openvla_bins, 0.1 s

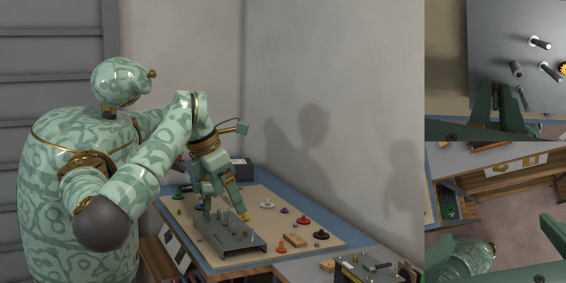R 35 118 1037, 38 85 35, 34 23 -91, 110. L -17 237 1619, 0 97 24, 18 23 -96, 11. Base. Camera 680, 0 -97 -24

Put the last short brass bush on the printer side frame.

128 128 128 128 128 128 255 128 129 128 128 128 128 61 128 128 128
